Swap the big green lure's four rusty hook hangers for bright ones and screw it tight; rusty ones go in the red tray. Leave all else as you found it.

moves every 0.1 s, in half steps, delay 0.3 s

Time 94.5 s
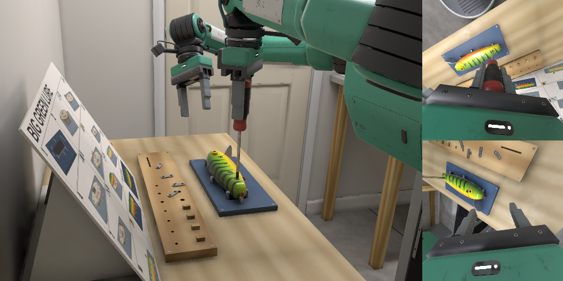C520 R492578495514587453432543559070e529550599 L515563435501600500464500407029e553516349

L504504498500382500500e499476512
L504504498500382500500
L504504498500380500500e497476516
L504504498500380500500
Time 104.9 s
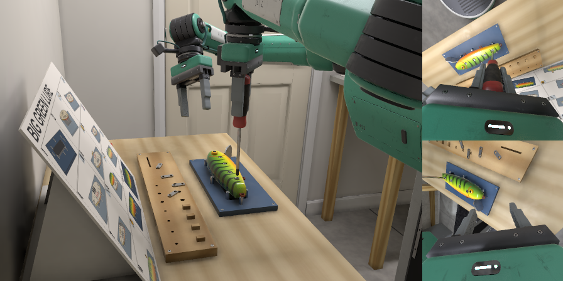C520 R492578495514587453432543559070e529550599 L515561435501600499465500406029e552518350

L502508498502494500500
L504504498500450500500e495490510
L506502498498406500500
L506502498500386500500e499478510
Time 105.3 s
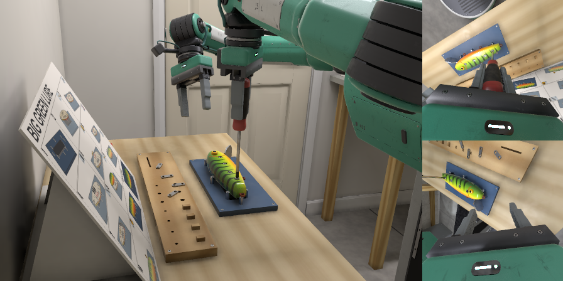C520 R492578495514587453432543559070e529550599 L515563435501600500465501406029e552519349

L504502498500382500500
L504502498500380500500e497478514
L504502498500382500500
L504502498500382500500e497476516
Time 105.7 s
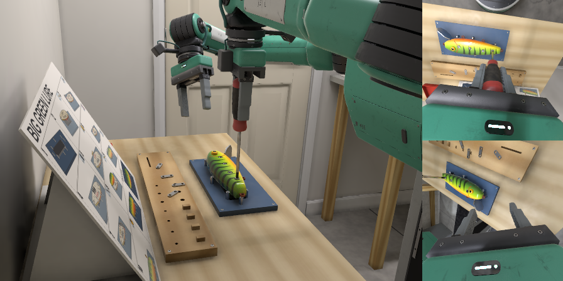C520 R492578495514587453432543559070e529550599 L515563435501600500532500405029e554515349

L504502498500382500500
L504502498500380500500e497474518
L504502500500382500500
L504502500500382500500e498470522
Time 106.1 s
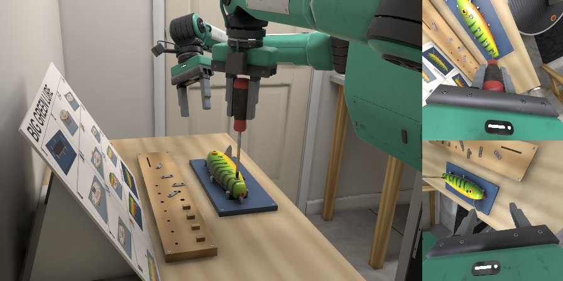C520 R492578495514587453432543559070e529550599 L516563435501600500594499465029e555509349

L504502498500382500500
L504502498500382500500e500470520
L504502498500380500500
L504502500498382500500e498468526
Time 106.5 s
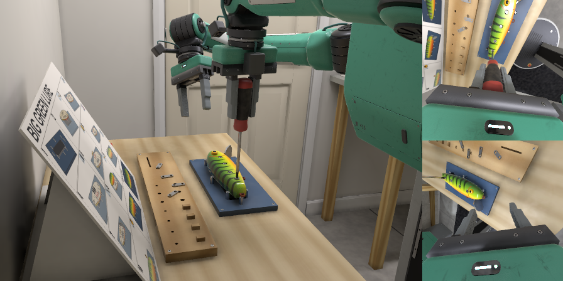C520 R492578495514587453432543559070e529550599 L516563435501600500586500551029e558503350

L502502500498382500500
L502502498500380500500e500466530
L504502498500382500500
L504502498500382500500e503464532
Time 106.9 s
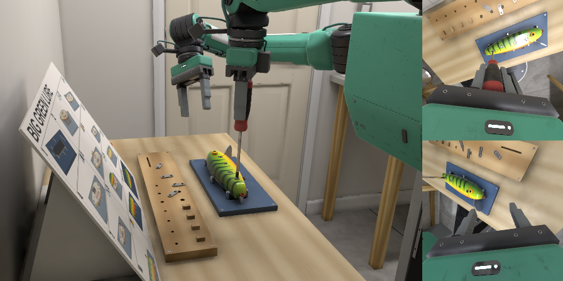C520 R492578495514587453432543559070e529550599 L516563435501600500514500599029e560495352

L504502498498382500500
L502502500498382498500e501462540
L502500498498388498500
L504494500498430500500
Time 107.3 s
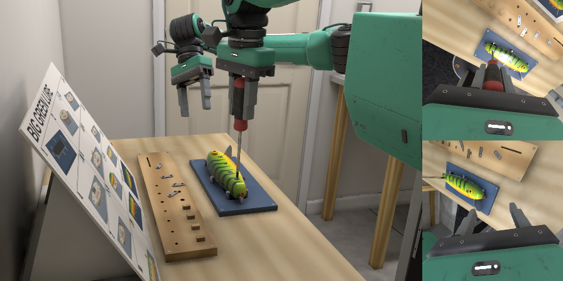C520 R492578495514587453432543559070e529550599 L516563435501600501432500573029e564487355

L506488500498484500500
L506488498500546500500e482516503
L504494498500594500500e473536490
L504498498500614500500
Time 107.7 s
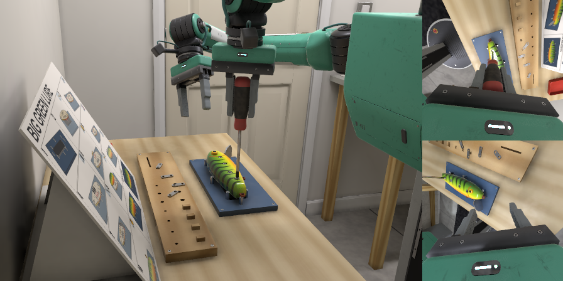C520 R492578495514587453432543559070e529550599 L516562435501600500402501518029e567479360

L504500498500618500500e469550489
L504500496500618500500
L504500496500618500500e473546492
L504500498500618500500
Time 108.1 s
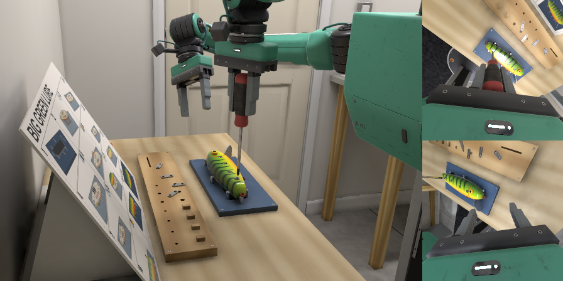C520 R492578495514587453432543559070e529550599 L516561435501600499435501576029e564484357

L502500498500618500500e474542498
L502500496500618500500
L502500496500618500500e476538502
L502500498500618500500
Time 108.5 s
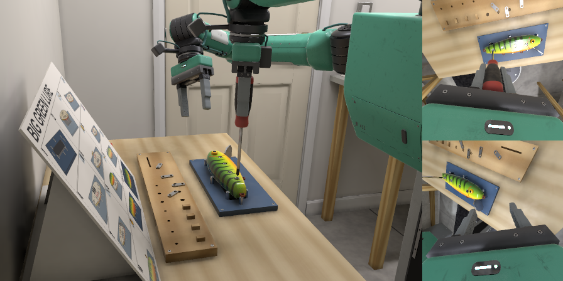C520 R492578495514587453432543559070e529550599 L516561435501600499519500598029e561494352

L502500498500618500500e476536506
L502500498500620500500
L502500498500618500500e479534508
L502500500500618500500
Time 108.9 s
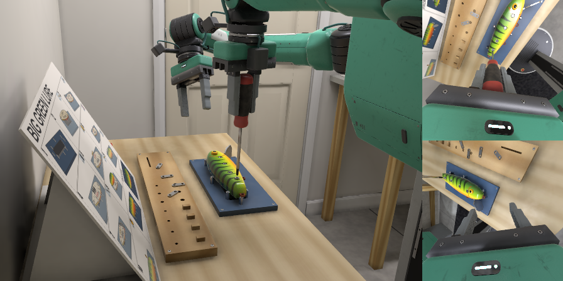C520 R492578495514587453432543559070e529550599 L516561434501600500582500557029e558501350

L500500500500620500500e479532510
L500500500500620500500
L502500502500618502500e481530512
L504500502500618502500
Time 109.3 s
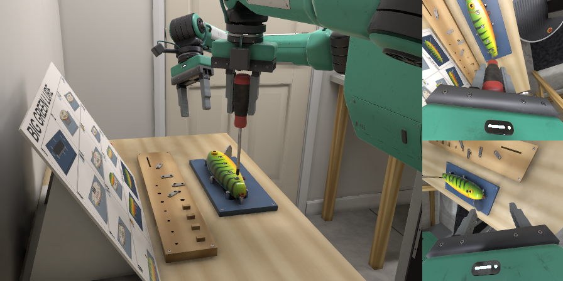C520 R492578495514587453432543559070e529550600 L516561434501600500596499472029e556508349

L504498500500618500500e481530512
L502500500500618500500
L502500500500610500500e483524513
L504500500500570500500
